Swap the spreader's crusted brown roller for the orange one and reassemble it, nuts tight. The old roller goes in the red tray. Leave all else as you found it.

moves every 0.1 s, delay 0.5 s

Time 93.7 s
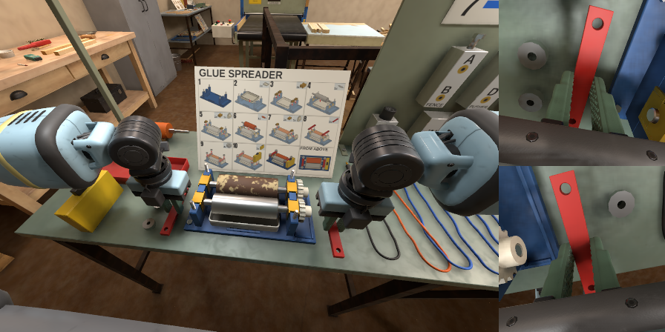C546 R545599297500600500599500488019e617532271 L451602311500600500599500489019e378540286 E506546

R500500500
hold
R500501500500500500514 L500501500500500500514
hold
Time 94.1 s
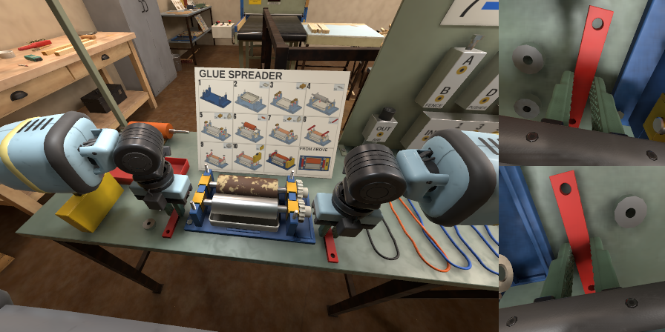C546 R545605297500600500599500488019e617536272 L451604311500600500599500489019e378542286 E506546

hold
hold
R500498500 L500498500
R500492500500498501500 L500492500
R500484500500494501505 L500484500500500500503
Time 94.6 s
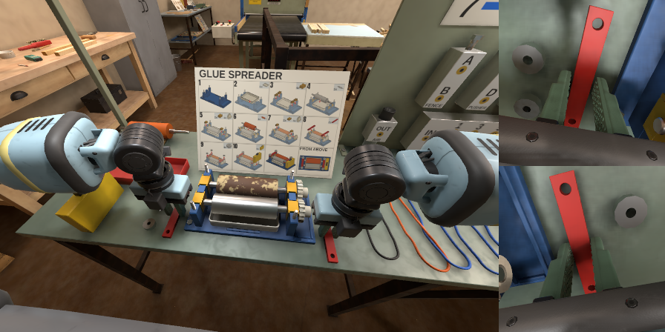C546 R545605297500600500599500488028e616537272 L451604311500600500599500489032e378542286 E506546

R500473500501484501500 L500471500
R499465500502475502500e505482493 L501459501
R499462501502471503500 L503453502
R498463501501470503500 L507453505
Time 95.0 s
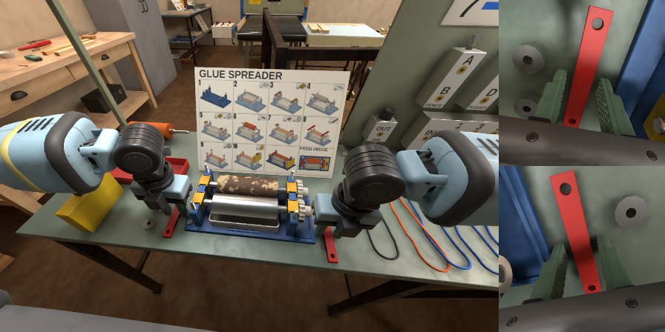C546 R545605297500600500599500488033e616537272 L451604311500600500599500489033e378542286 E506546

R497468505501470503500 L519463513
R495473510502470503500e500495499 L531476521e532483522
R491480517503470503500e494495504 L538492526e538489526
R488486522503470503500e490498510 L537506526e538498522
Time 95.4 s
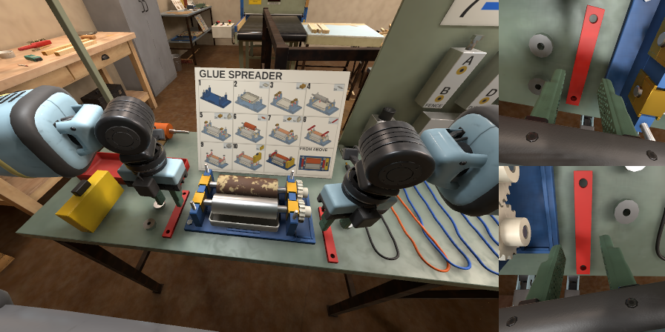C546 R545592297497600502599503516038e618532269 L451590311500600500599500489036e378537286 E506546

R486492526503471503500e487502513 L525521518
R485499529504471503500e485505515 L512530508501500500500
R485506527505470503500 L503527502
R487513523505470503500 L500518500
